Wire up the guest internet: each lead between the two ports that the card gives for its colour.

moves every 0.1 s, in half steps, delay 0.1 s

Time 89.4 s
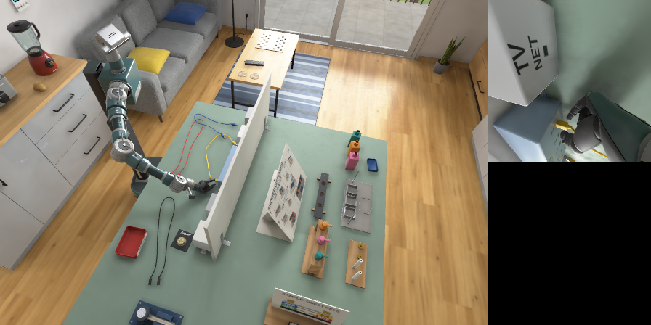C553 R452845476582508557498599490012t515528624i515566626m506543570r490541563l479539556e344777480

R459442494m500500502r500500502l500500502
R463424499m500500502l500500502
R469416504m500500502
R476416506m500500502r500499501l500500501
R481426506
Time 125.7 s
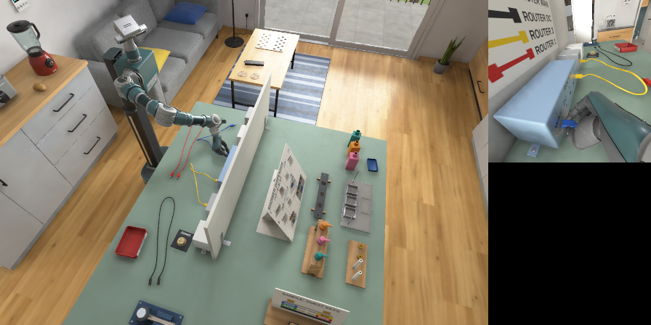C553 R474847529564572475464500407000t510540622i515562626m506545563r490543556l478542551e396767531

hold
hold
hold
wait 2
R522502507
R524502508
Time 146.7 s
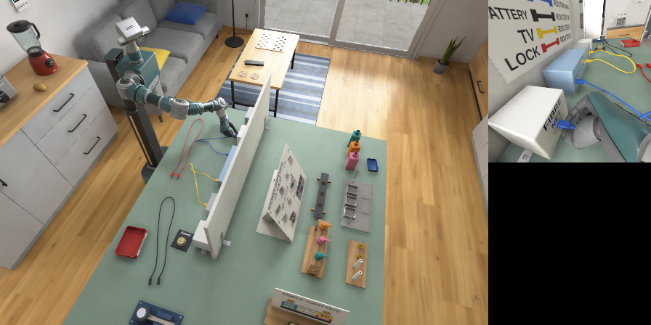C553 R484847568566573482473500404004t515533625i516561626m507544574r490540566l479539560e408775552

R503500503t500507498i501492497
R507500502t502520492i504479491m500500497r500500498l500500498
R510500502t504531485i507467483r500500497
R511498500t505534483i507465481m500500497l501500497
R511498500t505533484m500500497r500500497
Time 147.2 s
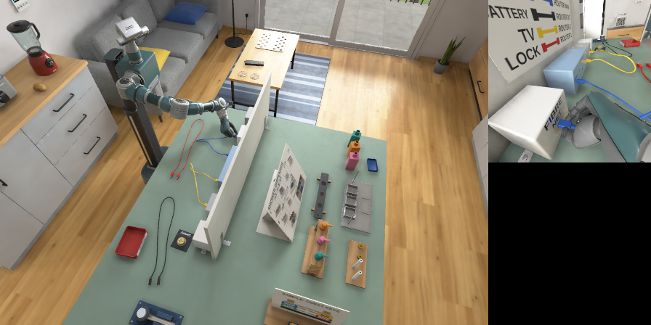C553 R485847568565573482473500404000t514536624i516559625m507544572r490540563l479539558e408775552

Rt506532484m500500497r500500497l501501497
Rm500500497
Rm500500497r500500497l500500498
Rm500500497l500500498
Rm500500497r500501497l500500498
hold
Rm500500497r500501498l500501498
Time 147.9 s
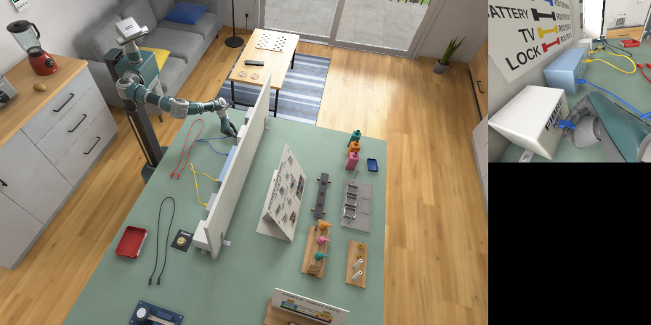C553 R485847568565573482472500404000t514536623i516559625m507544565r490541558l479540553e408775553

Rt507533483i508464480
R513498502i508463479m500501498r499501499
R514500503
R517500503
R518500505r500501499l500501499
Rt506534482
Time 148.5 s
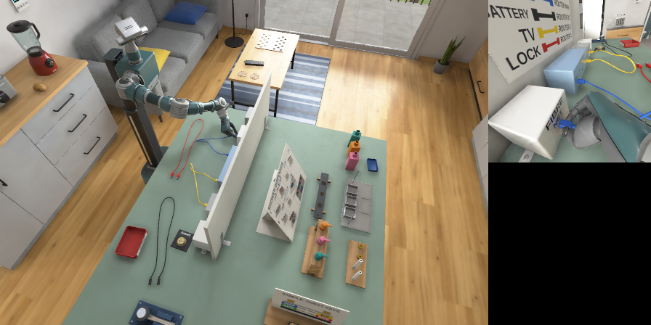C553 R485847568565574481472500404001t513537623i516560625m507545563r490542556l478541551e409775553

R518500502
hold
hold
hold
R506500500t504517493i504479492
R499500501t500499500i500499500
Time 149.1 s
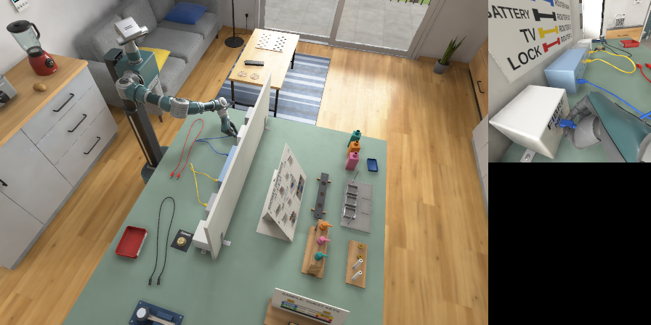C553 R486847569565574481472500404000t512538623i515561626m507545563r490543556l478542551e409776554

R499500501i500501500
R500498503t499499500i499501500
R496496504t500499500i500501500
R491490505t500498500i500501500
R486484505t501493500i500504499m500498503r500500503l500498503
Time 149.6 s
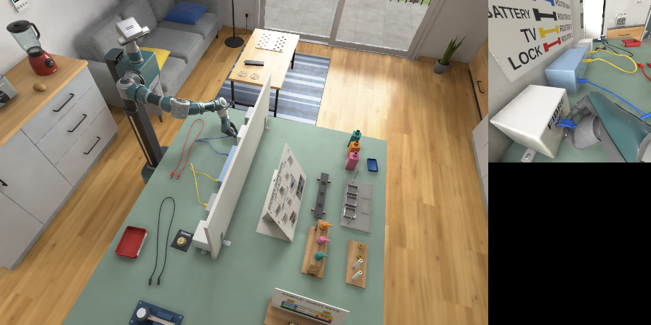C553 R485847569566573482473500404004t512535623i515564626m507545563r490543556l478542551e409775552

R481476506t502493501m500499504r500499503
R474468508i500502499m500499507r500498507l501498506
R467460509500502500500i500499500r500499504
R457458501499506501500
R452464490498514504500t501499500m499500502r500500502l500500502
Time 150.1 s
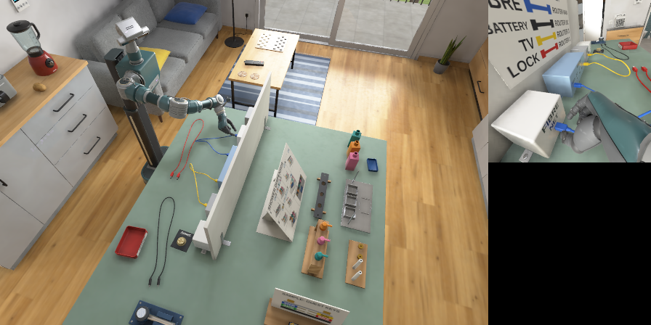C553 R480840570566573482473501404012t514528624i515568625m507543569r490541562l479539556e407770549

R443476474498524504500m499500502
R438486459500532506500m500500502r500500502l500500502
R433496448500536508500m500500502r500500502e488482475
R432498441500540508500m500500502
R430500439500542508500m500500502
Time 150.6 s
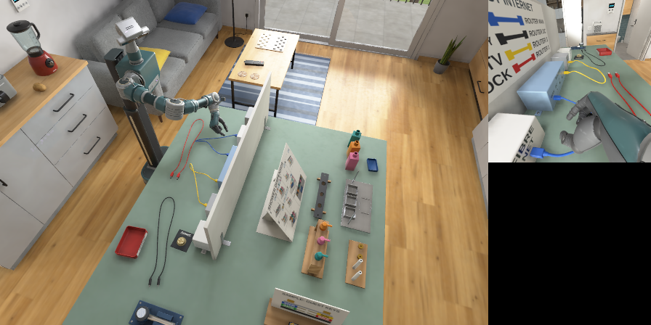C553 R465835561557576469453499412012t515527624i515566625m506543572r490541564l478539559e404766543

R429502438503544509500r500499501
R430500436503542509500
R432500438503542509500
R430500439503542509500
R432498438504542507500
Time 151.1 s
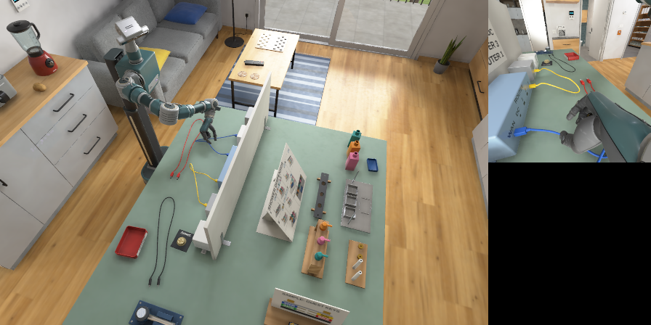C553 R447835544537580452425495434012t515527624i515566625m507543574r490540566l478539559e397767533

R430498436504542507500
R430498436504542507500
R430500436504542507500
R432502435507542507500
R432506435508542506500
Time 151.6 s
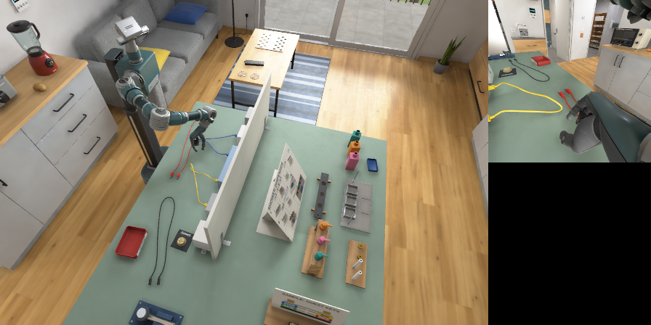C553 R429835528513583446407492465012t515527624i515566625m507543574r490540566l478539559e387765522

R432512435507542505500
R433520437507540505500
R434522438507540505500
R440522444507536505500
R448518453506530503500
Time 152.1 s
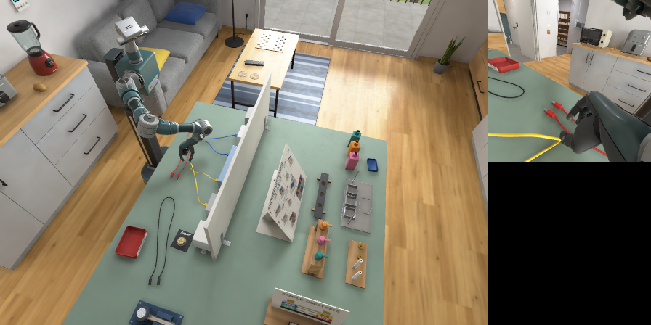C553 R411839511490587452401489500012t515527624i515566625m507543574r490540566l478539559e374767512

R462514467504522502500
R475508479501514501500
R488502492501508501500
hold
R500498503
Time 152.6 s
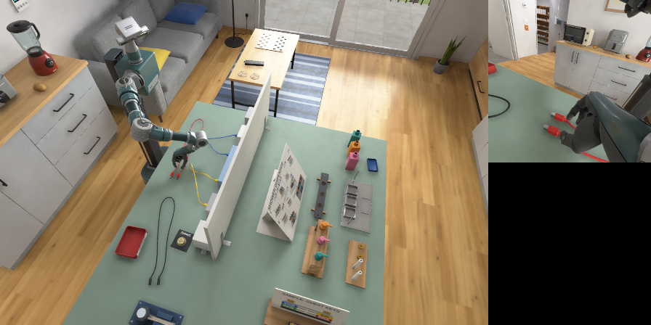C553 R402843503480588457402486517012t515527624i515566625m507543574r490540566l478539559e367769508

hold
R499500501
R496508496
R493518487e501500501
R492530480500502500500e510500505
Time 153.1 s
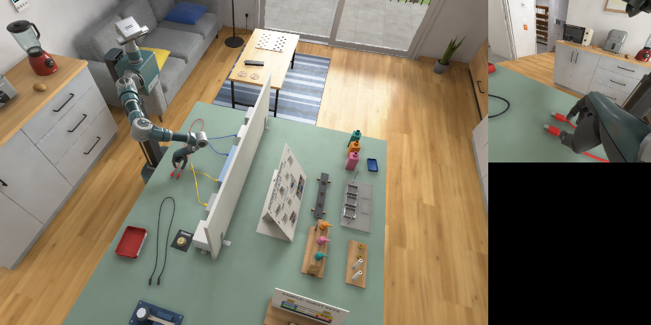C553 R402844502480588458403486518012t515527624i515566625m507543574r490540566l478539559e367769508

R492538477503504500500e514506506
R494536481
R495530488
R497520494
R497512497
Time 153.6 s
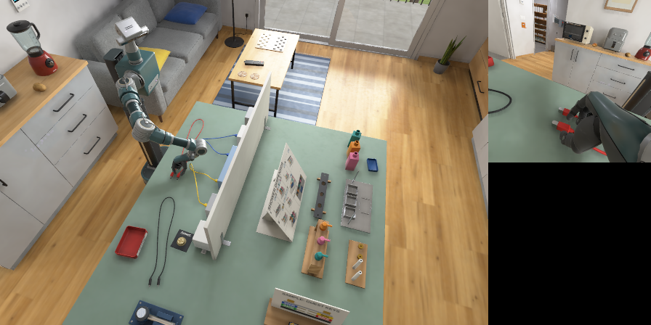C553 R401853497479589459403485519012t515527624i515566625m507543574r490540566l478539559e368771509

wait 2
R499500501
hold
Rt500501500i500497500
R498500504497500500500t500503501i500495500
R498500504497498500500i500495500
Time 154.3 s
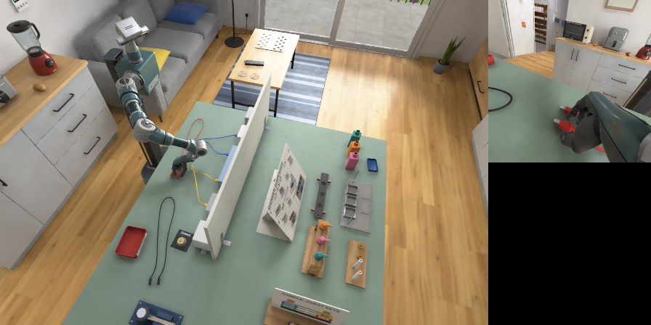C553 R401854496479589459403486519011t515528624i515565626m507543574r490540566l478539559e369772510

R498500504t500504500i501495500
Rt499506500i501495500
R499496501i501495500
R500488503500500497500t499505500i500494500
R505476506497496491500t500505498i500494498
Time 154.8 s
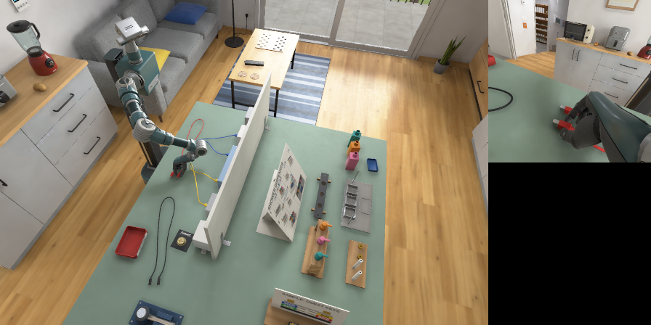C553 R401854497479588458403486518003t516533625i516559626m506543574r490540566l478539559e369772510

R512466510495490486500t502514495i502486494m500500497r500500498l501500498
R521456514492482474500t503523490i504478489r500500497
R528452515493474466500t503524490i504478490m500500497r500500497l501500497
R533452513493470457500t503524490i504478490m500500497r500500497
R535456511495468456500i502477490m500500497r500500497l500500498
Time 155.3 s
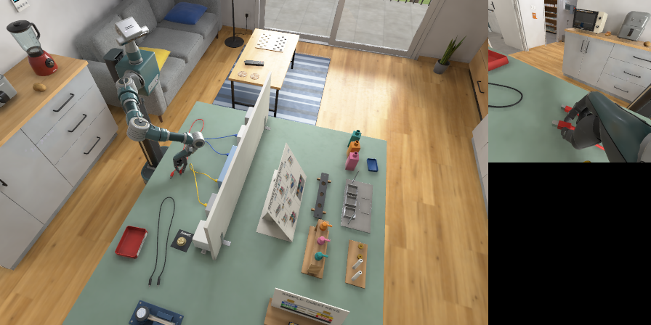C553 R407844499504588453400507504000t515535624i518557625m507543571r490540563l479539556e360764505

R538462509496468455500m500500497r500500497l500500498
R542468510500468453500m500500497r500500497l500501498
R548480510505466452500
R551490510509464454500t504523491m500500497r500501497l500501498
R555498509510464455500
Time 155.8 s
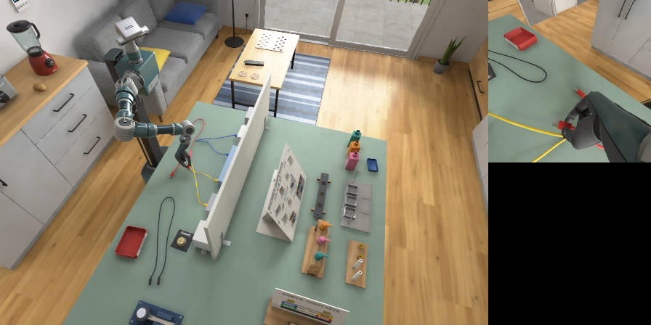C553 R420836501551577461414546478000t515535624i516557626m507544567r490540559l479540554e345762501

R556502508513464455500
R556504508517464457500t505524491m500501498r500501499l500501498
R555504506521462458500
R554506505524464461500e463508496
R551510505524464464500r499501499e476506498
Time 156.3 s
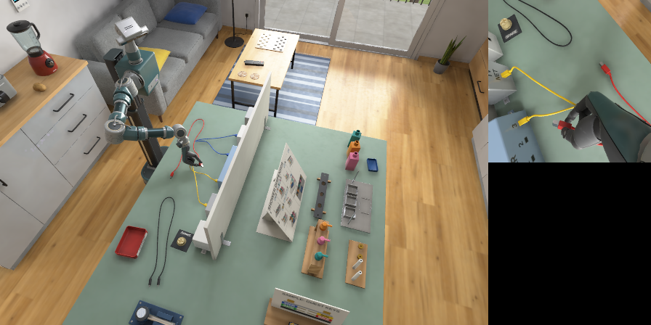C553 R436836504584554492447577465001t515535624i516557625m507545563r490541557l478542551e334765500

R549516506527464467500
R545524505528466471500
R540526502528470474500
R535526500523474478500t503525490i505476489r500501500e521530502
R534526498522474480500e523544504
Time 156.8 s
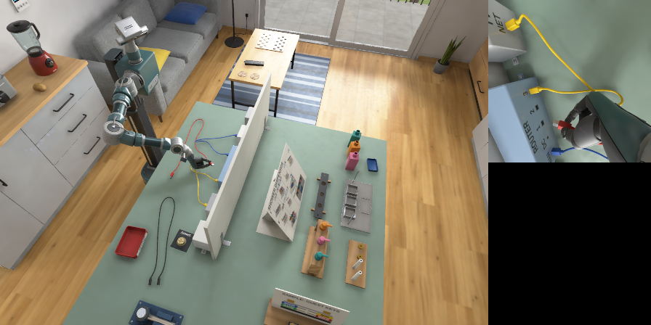C553 R448840506592528528479594475001t515535624i516557626m507545563r490542556l478542551e335769500

R534528501523474481500e528558507
R532526503525474483500e532566511
R525522507520478487500
R517512506515486489500
R508502506507492493500
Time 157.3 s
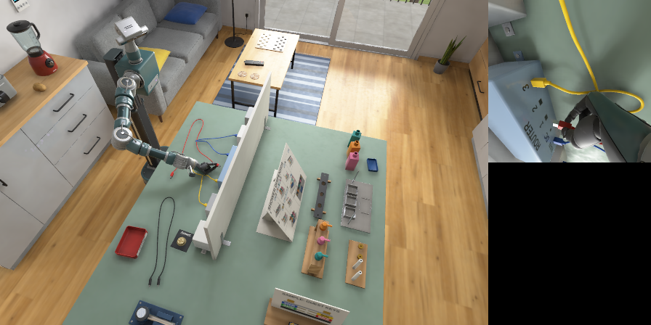C553 R456846506587508549496600491001t515535624i516557625m507545563r490543556l478542551e342782502

hold
hold
R500498503
R501500501499498501500
R504502499501490504500
